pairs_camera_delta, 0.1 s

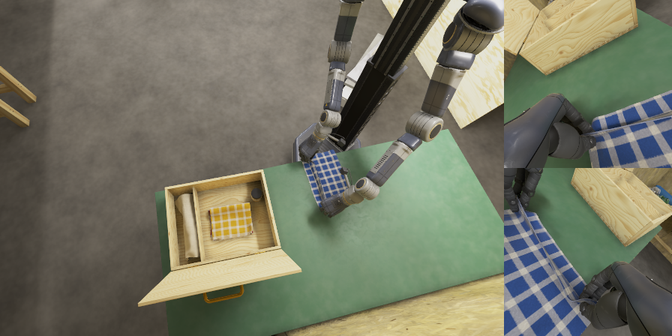R 278 -43 1306, 13 41 90, -78 60 -16, 0, tips 15 43 123, 21 56 125, 5 54 125, -12 50 121, -28 52 110. L 330 167 1217, 3 27 96, 91 -40 8, 0, tips 12 -41 125, 17 -51 126, 4 -50 126, -13 -47 122, -28 -49 109. Base. Camera 2060, 0 -39 -92

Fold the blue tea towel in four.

R: position x=-1 y=+1 z=+1 rotation rx=-1.7 ry=-1.9 rz=+1.1 thumb thumb_x=+0 thumb_y=-3 thumb_z=+1 index index_x=-1 index_y=-1 index_z=-1 middle middle_x=-1 middle_y=+3 middle_z=+0 ring ring_x=+0 ring_y=+8 ring_z=+0 little little_x=+0 little_y=+6 little_z=+0 | L: position x=-1 y=+1 z=+1 rotation rx=-1.0 ry=-2.2 rz=+0.9 thumb thumb_x=+3 thumb_y=-1 thumb_z=-1 index index_x=+3 index_y=-1 index_z=-1 middle middle_x=+0 middle_y=-4 middle_z=-1 ring ring_x=+0 ring_y=-9 ring_z=+0 little little_x=+0 little_y=-8 little_z=+1 | base forward=+0 left=+0 turn_left=+0.0
